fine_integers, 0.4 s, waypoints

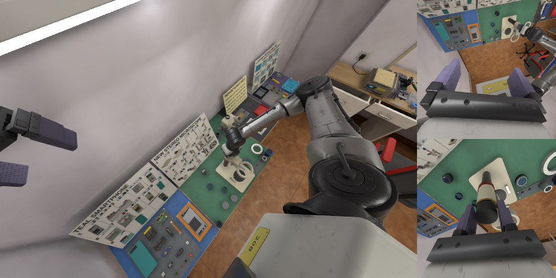R 309 -337 248, 0 0 -100, -33 -94 0, 43. L 460 83 753, -16 -22 -96, -26 -93 26, 94. Base. Camera 203 -47 971, 31 -34 -89, -74 -68 0
30880,-33741,24801,30961,-5277,-54,4254,45979,8321,75316,28565,-4157,-1911,9400,0,0,0

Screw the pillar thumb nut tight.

30846,-33718,24783,31201,3460,-54,2154,45978,8327,75302,28563,-4156,-1915,9400,7,-1,0
